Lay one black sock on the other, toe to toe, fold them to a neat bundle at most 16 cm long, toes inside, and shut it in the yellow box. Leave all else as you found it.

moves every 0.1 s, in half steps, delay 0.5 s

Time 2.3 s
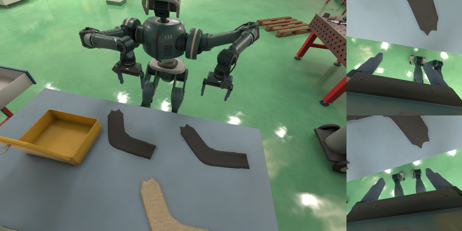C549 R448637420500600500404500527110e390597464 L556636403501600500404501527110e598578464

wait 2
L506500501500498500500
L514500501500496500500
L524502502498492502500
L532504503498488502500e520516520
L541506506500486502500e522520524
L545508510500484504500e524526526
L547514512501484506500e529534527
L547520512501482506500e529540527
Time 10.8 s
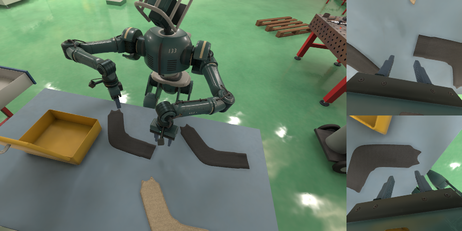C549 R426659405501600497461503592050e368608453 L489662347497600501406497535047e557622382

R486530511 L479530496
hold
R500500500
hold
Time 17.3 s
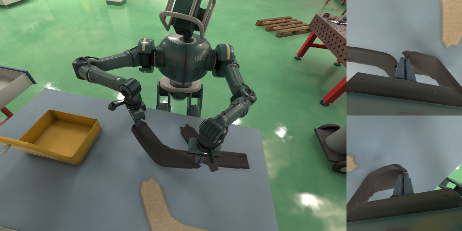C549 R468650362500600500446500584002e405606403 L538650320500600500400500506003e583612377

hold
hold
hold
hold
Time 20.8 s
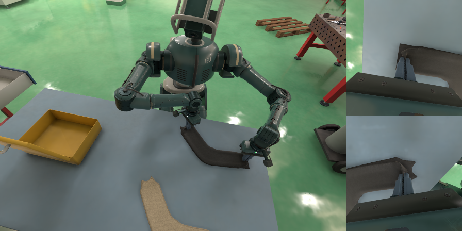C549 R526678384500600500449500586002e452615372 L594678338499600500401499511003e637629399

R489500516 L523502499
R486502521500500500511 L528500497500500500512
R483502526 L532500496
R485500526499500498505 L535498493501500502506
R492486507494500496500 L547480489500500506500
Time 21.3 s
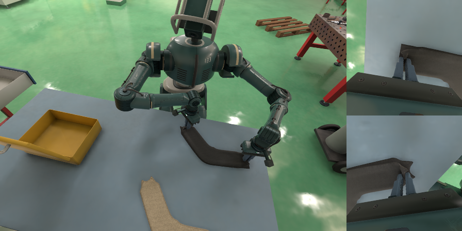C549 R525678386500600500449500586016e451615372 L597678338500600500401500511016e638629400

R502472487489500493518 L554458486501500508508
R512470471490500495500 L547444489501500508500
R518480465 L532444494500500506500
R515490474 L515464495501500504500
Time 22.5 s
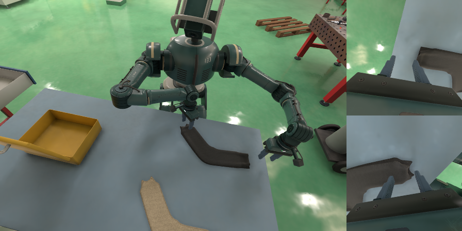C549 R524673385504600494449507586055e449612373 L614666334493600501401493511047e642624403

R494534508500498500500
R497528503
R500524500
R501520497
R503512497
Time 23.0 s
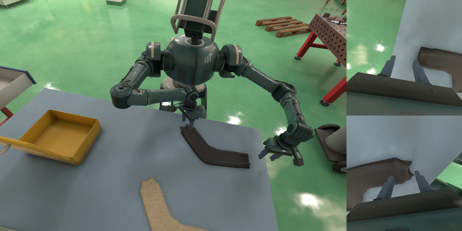C549 R523676386504600494449507586055e448614373 L614666334493600501401493511047e642624403

R504508492500500500489
R507508489 L499502498
R508508485497500499478
R506508487
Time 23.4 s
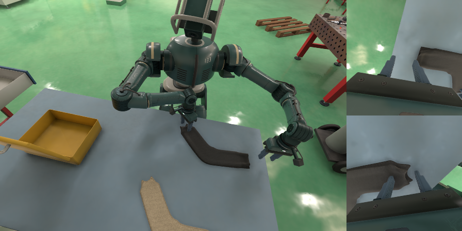C549 R523680386504600494448507585055e448617373 L614666334493600501401493511047e642624403

R507508489500500500485 L500500500
R507510489
R504510492503500501490
R504510492501500502490
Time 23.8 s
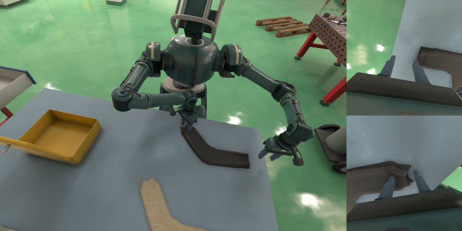C549 R524681385504600494448507585037e449617373 L613666334493600501401493511047e642624403

R504512492503500501492
R503510495503500501494
R501510497
hold
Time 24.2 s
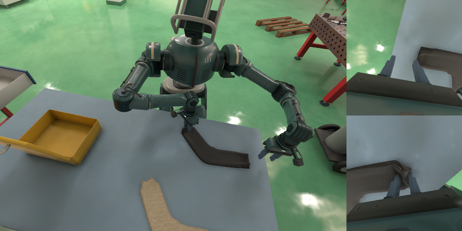C549 R525681383504600493448508585018e450617372 L613666334493600501401493511047e642624403

R501504497
R504486492503500503500
R510466486508500504500e515474495
R520450477513500506500
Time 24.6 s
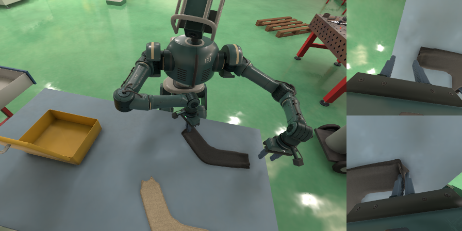C549 R526680381504600494448507585005e451617372 L613666334493600501401493511047e642624403

R527446468513500508500
R530456457516500510500
R530468450516500510500
R533486445516500510500
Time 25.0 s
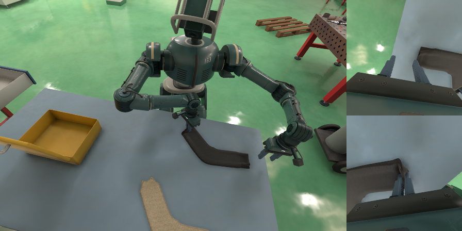C549 R527679380502600495448505585005e452615372 L613666334493600501401493511047e642624403

R535502445516500510500
R531516448515500508500
R529524453513500508500
R523532461511500507500
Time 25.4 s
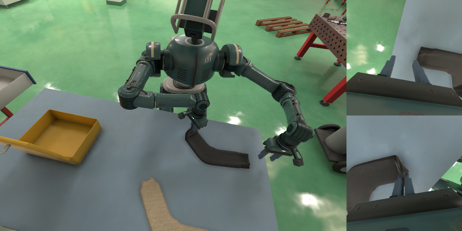C549 R532669372496600506448493585005e461610370 L613666334493600501401493511047e642624403

R519534473508500506500
R508524485
hold
hold
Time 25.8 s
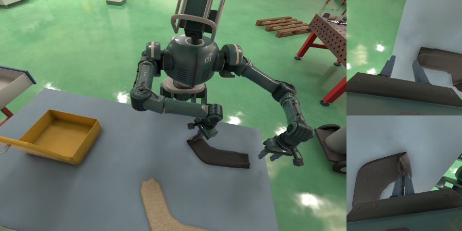C549 R539670361490598517449480584005e474613369 L613666334493600501401493511047e642624403

hold
R504502494
R507502489500500500508
R509502489
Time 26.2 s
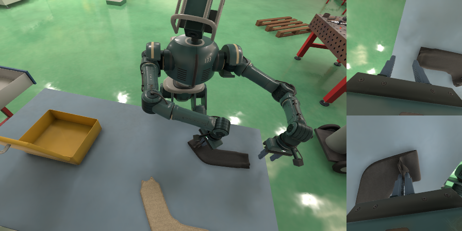C549 R542675356486597522450474583005e480615370 L613666334493600501401493511047e642624403

R508502487500500500516
R511504482
R515504474500500500510
R520504466499500498500
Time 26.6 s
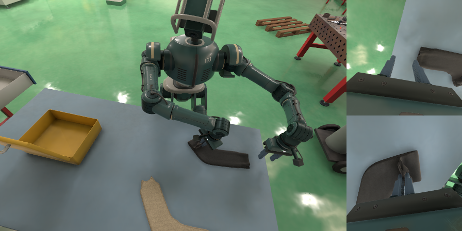C549 R543675355487597522450474583011e481616370 L613666334493600501401493511047e642624403

R525500460497500497500
R523486467490500495500
R514464479485500492500
R498440494484500490500
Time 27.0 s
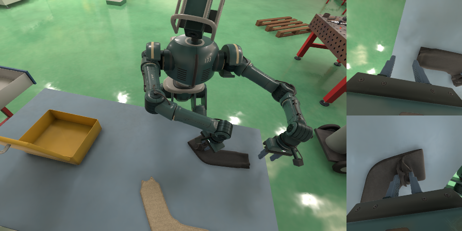C549 R545676352486597522450474583030e485616371 L613666334493600501401493511047e642624403

R480426504484500490500
R449436506487500492500
R419456503490502495500
R399474499492504496500
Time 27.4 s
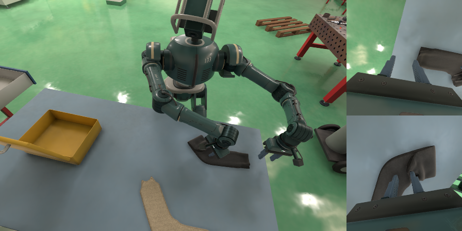C549 R549674345489598518449479584031e489614372 L614666334493600501401493511047e642624403

R394482499494504496500 L496502501
R394488499495502497500 L480508504
R392494499497502499505 L460514507
R392496499497500499500 L446520509
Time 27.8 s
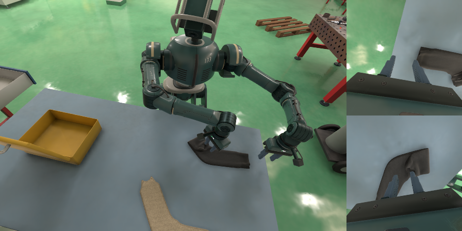C549 R543661345495600508448491585031e473606370 L614666334493600501401493511047e642624403

R392498499497500499511 L440524511e491506492
R393498501 L443524512e487506487
R395498501498500501515 L451518510
R410498500 L470512506
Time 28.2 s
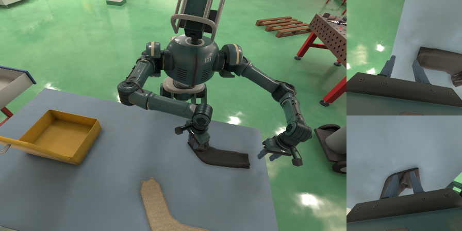C549 R518657345498600502450497587034e450605373 L609668335493600501401493511047e642625403

R429500500499500498500
R460500500 L500500500
hold
R500500500
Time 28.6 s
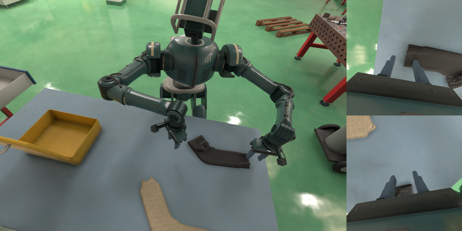C549 R499657345499600501450499587049e431606381 L599672337493600501401493511047e639627401

hold
L500502500500502500500
L500516500
L499530498500502500500
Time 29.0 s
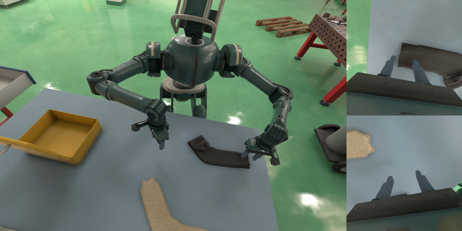C549 R486656345501600500450500587059e423607386 L596673337493600501401493511047e639627401

L497532499
L498526501
L500522500
L500522500
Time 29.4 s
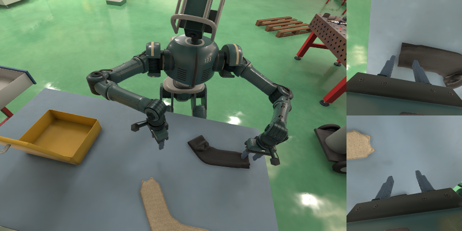C549 R486657345500600500450500587059e423607386 L596673337493600501401493512047e639628401

L496514501
L492506501500500500491
L490508501
L488508502501500502486
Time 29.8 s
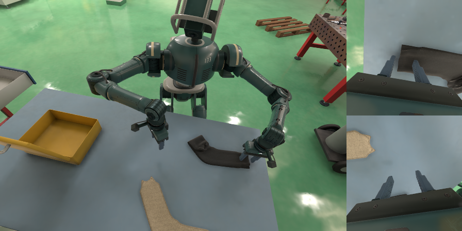C549 R486657345500600500450500587059e423607386 L596679337493600501401493512047e639630401

L490508503
L492508502502500499490
L492508502
L494510502501500497490
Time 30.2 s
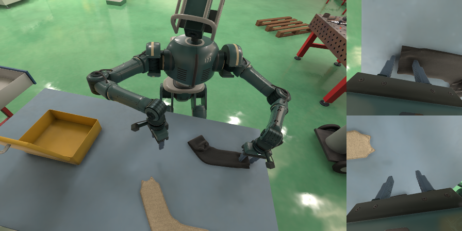C549 R486656346500600500450500587059e423607386 L595681337493600500401493512039e638631401

L492510502
L492510502499500498494
L492510502500500500494
L494510502502500499500
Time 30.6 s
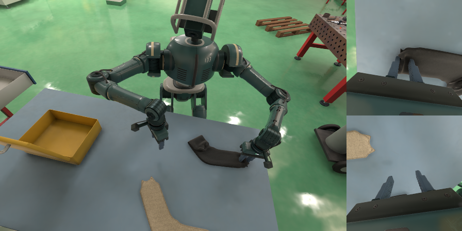C549 R486656346500600500450500587059e423607386 L593681338492600501401492513020e637631400

hold
L495504504
L487486506501502496500
L477464506499504492490
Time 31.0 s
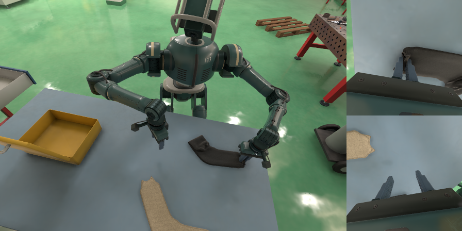C549 R486656346500600500450500587059e423607386 L592681338493600500401493513007e637631400

L466444507499506490500
L459438509499510492500
L444432508498518494500
L431428508499528498500e464462466
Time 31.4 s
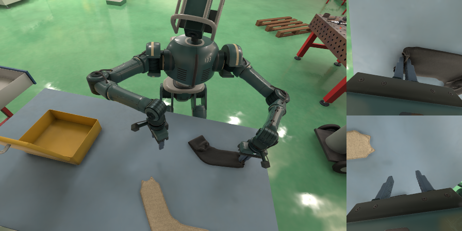C549 R486657346500600500450500587059e423607386 L591680338493600501401493512005e636631399

Re500492500 L421430509500534500500e458452463
L415440511500534500500e453450465
R500500500 L409456517500536500500e449448466
L405472525500536500500e448458469
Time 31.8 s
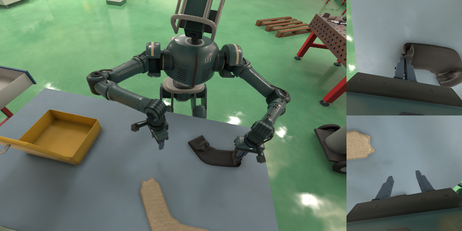C549 R486656345500600500450500587059e423607386 L583669340499600500402499518004e632626394

L408486541500536500500e453478478
L414492558500536500500e456490481
L420498570500536500500e463500485
L426498575501534502500e462502487
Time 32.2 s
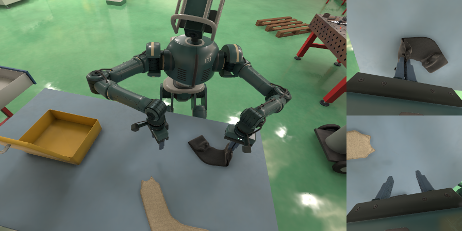C549 R486656345500600500450500587059e423606386 L566655342500600500409500541004e622616387

L434506574503528501500e462504487
L441518572502522499500
L449528569500516500500
L458536564501514502500
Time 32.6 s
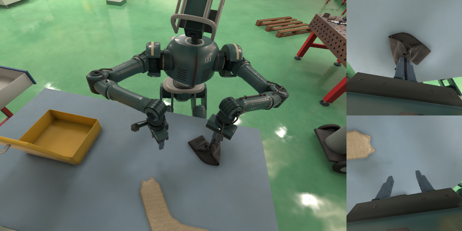C549 R486657346500600500450500587059e423606386 L548653351501600499423501563004e613613382

L472536543501512502500
L489532518500510500500
L510522486500506500500
L529512459
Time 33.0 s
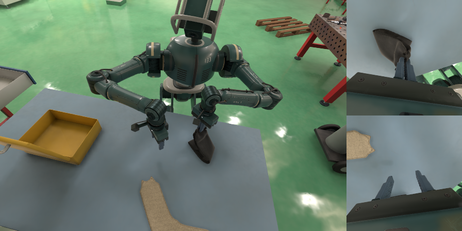C549 R486656345500600500450500587059e423606386 L534655366501600500436500577004e605614380

L537510446
L537514446
L534520451
L530526457
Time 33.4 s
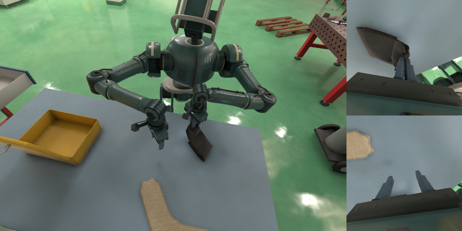C549 R486657345500600500450500587059e423606386 L529662374500600500442500582004e604618380

L524532465
L519534473
L511522484
hold
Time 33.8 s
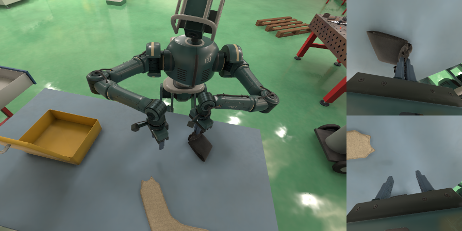C549 R486657345500600500450500587059e423606386 L537665362500600500443500582004e609620381

hold
hold
L503498495
L507498489500500500510
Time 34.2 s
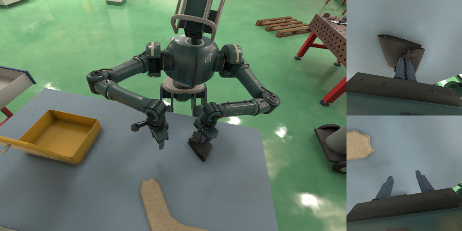C549 R486657345500600500450500587059e423606386 L542671356500600500443500582004e611623382

L509498489
L509496489500500500520
L510490484
R504500501 L512480479500502500511e504484501
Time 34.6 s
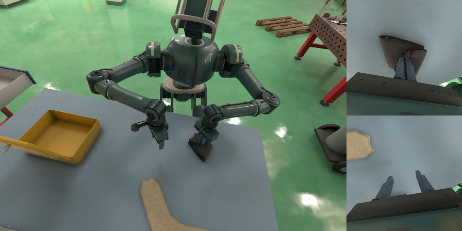C549 R486657345500600500450500587059e423606386 L542671356500600500443500582004e612622382

R528500508497500499500 L518462471e504470499
R556502517493500498500 L526448462500498500500
R583504528491500497500 L547448457500494500500
R598504531490500495500 L570456458500488500500
